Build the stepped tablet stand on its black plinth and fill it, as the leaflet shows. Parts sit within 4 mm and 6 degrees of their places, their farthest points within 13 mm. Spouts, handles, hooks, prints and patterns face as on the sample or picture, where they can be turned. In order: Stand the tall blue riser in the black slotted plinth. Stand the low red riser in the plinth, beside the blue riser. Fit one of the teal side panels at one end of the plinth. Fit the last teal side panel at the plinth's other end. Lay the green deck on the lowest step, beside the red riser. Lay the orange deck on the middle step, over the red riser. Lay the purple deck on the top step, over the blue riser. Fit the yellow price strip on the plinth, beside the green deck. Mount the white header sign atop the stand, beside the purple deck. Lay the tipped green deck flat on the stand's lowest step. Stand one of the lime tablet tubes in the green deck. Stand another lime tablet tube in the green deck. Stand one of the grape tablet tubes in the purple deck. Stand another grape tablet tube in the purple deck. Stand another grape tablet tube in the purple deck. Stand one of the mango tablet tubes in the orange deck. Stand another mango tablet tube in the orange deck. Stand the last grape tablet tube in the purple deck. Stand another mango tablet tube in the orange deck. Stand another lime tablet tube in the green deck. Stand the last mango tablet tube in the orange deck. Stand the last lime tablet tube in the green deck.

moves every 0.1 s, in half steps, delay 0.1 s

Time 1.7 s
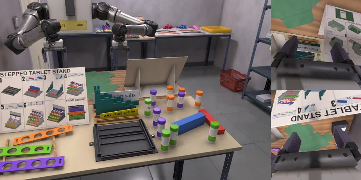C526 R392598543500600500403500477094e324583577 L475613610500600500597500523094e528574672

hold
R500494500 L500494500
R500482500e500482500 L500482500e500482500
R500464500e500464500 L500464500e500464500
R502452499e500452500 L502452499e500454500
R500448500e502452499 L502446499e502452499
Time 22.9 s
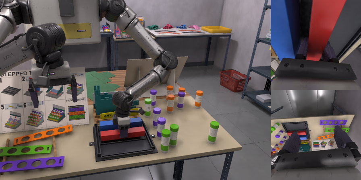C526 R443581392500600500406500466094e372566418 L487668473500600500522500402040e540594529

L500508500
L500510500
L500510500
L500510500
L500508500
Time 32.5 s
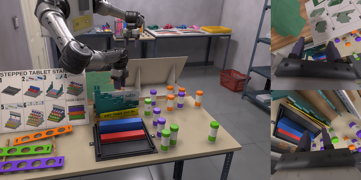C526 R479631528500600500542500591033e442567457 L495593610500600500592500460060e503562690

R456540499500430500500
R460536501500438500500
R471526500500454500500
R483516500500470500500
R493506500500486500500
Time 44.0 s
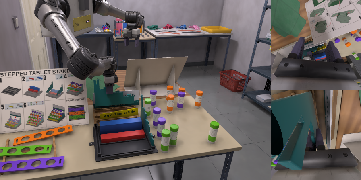C526 R464643542501600500480500598006e447575465 L495593610500600500592500460060e503562690

R489440435500544500500
R485446411500560500500
R484448399498568501500
R484452399498570501500
R486468405500566500500
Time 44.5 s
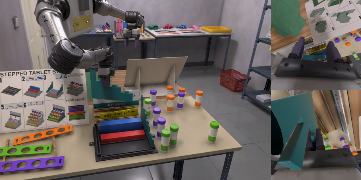C526 R461626524500600500522500597006e432563450 L495593610500600500592500460060e503562690

R485488411500562500500
R485510408500564500500
R485528401500568500500
R483536398500570500500
R484538399500570500500
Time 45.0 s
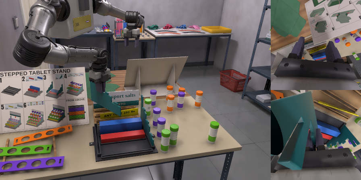C526 R457625499500600500574500567006e408553439 L495593610500600500592500460060e503562690

R486538413500562500500
R487544429500548500500
R494560456498530501500e496506501
R498574480498514501500e518522505
R501564497
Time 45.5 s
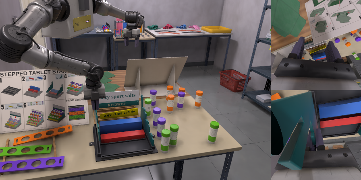C526 R454637478499600500597501523006e396550438 L495593610500600500592500460060e503562690

R498544501
R498522501
hold
hold
hold
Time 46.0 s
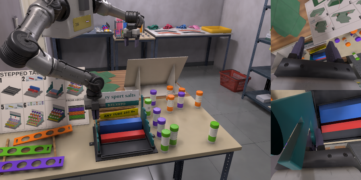C526 R454647478499600500598501522006e399555439 L495593610500600500592500460060e503562690

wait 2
R502502499
R501506497501500497500
R502508499
R500510500
R500510500
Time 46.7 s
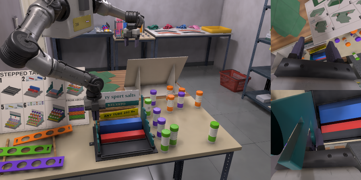C526 R454649478500600500598500522006e399555439 L495593610500600500592500460060e503562690

R500510500
R500510500
R500510500
R500510500
R500510500
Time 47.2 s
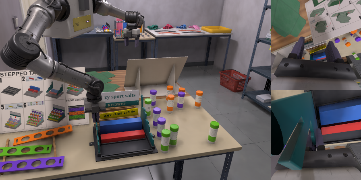C526 R454651478500600500598500522006e400556440 L495593610500600500592500460060e503562690

R500512500
R500512500
R500514500
R500514500
R500514500
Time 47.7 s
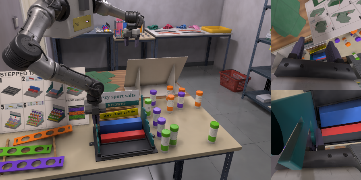C526 R454654478500600499598500522006e401558440 L495593610500600500592500460060e503562690

R500514500
hold
R500500500
hold
hold
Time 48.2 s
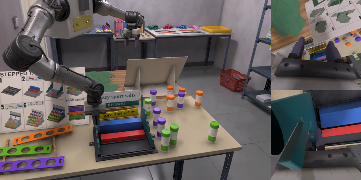C526 R454655478500600500598500522006e401559440 L495593610500600500592500460060e503562690

hold
hold
hold
R500500500500500500511
hold
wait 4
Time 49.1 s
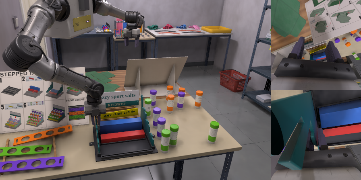C526 R454655478500600500598500522017e401559440 L495593610500600500592500460060e503562690

hold
R500492500
R500478500
R502454499
R499430498500500500540
R489424495500506500540
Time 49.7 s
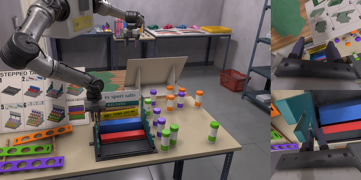C526 R454648478500600500598500522017e400556440 L495593610500600500592500460060e503562690

R474432491500514500540
R453460484500526500540 L500500500
R433490476500538500540
R414518470498548501540
R400532464498556501534
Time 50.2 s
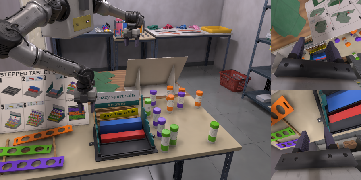C526 R443637474501600499600499499047e387546437 L495593610500600500592500460060e503562690

R393538462498560501500
R390538459498560501500
R391538461498560501500
R389538462498560501500
R391538461498560501500
